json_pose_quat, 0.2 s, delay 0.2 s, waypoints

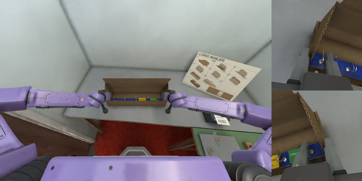R 507 -226 126, 67 -1 -74, -11 -99 -8, 30. L 510 214 125, 67 1 -74, 11 -99 9, 30. Base. Head 0 53. Camera 125 0 686, 60 0 -80, 0 -100 0
{"right": {"position": [0.507, -0.226, 0.126], "rotation": [0.019, -0.930, 0.067, -0.361], "gripper": 0.030}, "left": {"position": [0.510, 0.214, 0.125], "rotation": [0.022, 0.930, 0.065, 0.361], "gripper": 0.030}, "base": [0.000, 0.000, 0.000], "head": [-0.001, 0.921]}

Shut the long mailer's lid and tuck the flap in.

{"right": {"position": [0.491, -0.234, 0.166], "rotation": [0.004, -0.970, 0.028, -0.241]}, "left": {"position": [0.494, 0.224, 0.167], "rotation": [0.008, 0.971, 0.023, 0.238]}, "head": [-0.006, 0.920]}
